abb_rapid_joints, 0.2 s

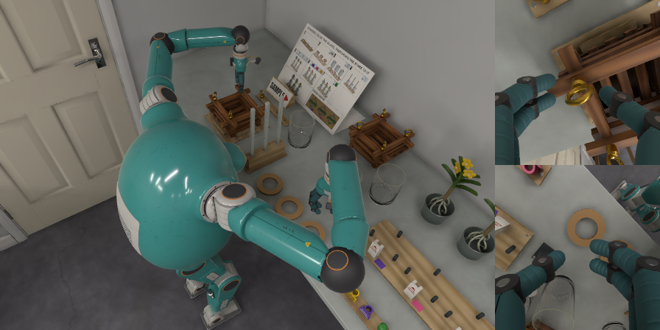R joints 95 102 -68 134 112 -89 -80, 305 -313 206, -1 -1 -100, -70 71 0, 25, tips 0 -22 146, 12 21 147, -12 20 146. L joints 61 84 -41 102 -87 95 -85, 437 395 132, -1 0 -100, -47 -88 1, 46, tips 0 32 146, 12 -31 146, -12 -31 146. Torso joints 474. Base. Camera -232 -705 1178, 34 53 -78, 85 -53 1
T_ROB_R: MoveAbsJ [95.2,102.1,-68.1,134.0,111.7,-89.5,-80.3], vmax, fine, tool0;
T_ROB_R: g_MoveTo 25.5;
T_ROB_R: Set_thumb [0.0,-21.9,145.7];
T_ROB_R: Set_index [11.5,21.0,146.7];
T_ROB_R: Set_middle [-11.5,20.4,146.2];
T_ROB_L: MoveAbsJ [60.8,84.0,-41.5,101.8,-87.0,95.5,-85.0], vmax, fine, tool0;
T_ROB_L: g_MoveTo 46.1;
T_ROB_L: Set_thumb [0.0,32.2,145.6];
T_ROB_L: Set_index [11.5,-30.7,146.5];
T_ROB_L: Set_middle [-11.5,-31.3,146.4];
Set_torso [474.4];
Set_base [0.0,0.0,0.0];

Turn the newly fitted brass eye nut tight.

T_ROB_R: g_MoveTo 25.2;
T_ROB_R: Set_thumb [0.0,-21.3,145.7];
T_ROB_R: Set_index [11.5,20.5,146.6];
T_ROB_R: Set_middle [-11.5,20.5,146.2];
T_ROB_L: MoveAbsJ [61.2,83.9,-41.6,102.0,-87.1,96.0,-58.9], vmax, fine, tool0;
T_ROB_L: g_MoveTo 46.5;
T_ROB_L: Set_thumb [0.0,31.9,145.6];
T_ROB_L: Set_middle [-11.5,-30.9,146.4];
